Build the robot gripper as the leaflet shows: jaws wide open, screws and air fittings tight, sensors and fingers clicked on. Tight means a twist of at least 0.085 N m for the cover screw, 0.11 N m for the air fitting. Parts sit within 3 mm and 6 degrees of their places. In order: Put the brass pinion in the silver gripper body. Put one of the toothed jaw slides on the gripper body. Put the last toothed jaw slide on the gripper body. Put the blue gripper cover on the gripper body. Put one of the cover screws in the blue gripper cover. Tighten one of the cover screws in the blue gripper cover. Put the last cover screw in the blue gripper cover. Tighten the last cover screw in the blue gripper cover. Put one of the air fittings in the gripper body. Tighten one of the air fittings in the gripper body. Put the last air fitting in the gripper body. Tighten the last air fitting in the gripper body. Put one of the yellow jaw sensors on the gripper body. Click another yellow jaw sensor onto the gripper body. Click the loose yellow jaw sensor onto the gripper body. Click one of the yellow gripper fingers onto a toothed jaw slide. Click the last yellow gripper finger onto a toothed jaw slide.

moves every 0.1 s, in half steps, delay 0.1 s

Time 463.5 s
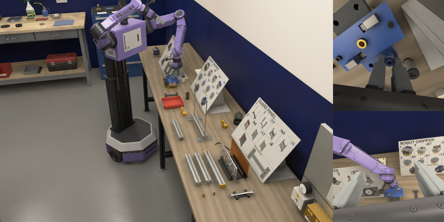C533 R488646776579557523527500404094e387641709 L515766794500600500551500586016e525661860

L503500508500402500507
L502500511500360500500e506518523
L501500512500344500500
L498500511500338500500
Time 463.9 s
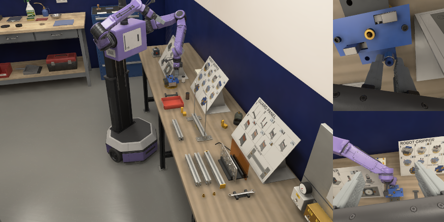C533 R488646776579557523527500404094e387641709 L516766795500600500505500600023e525662862

L494498509500336500500
L491500508500336500500
L492500506500336500500
L492500506500336500500
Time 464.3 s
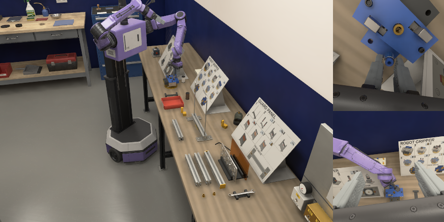C533 R488646776579557523527500404094e388641709 L515766796500600500427500569023e526665865

L491500504500334500500
L489500502500334500500
L488500501500334500500
L488500496500336500500
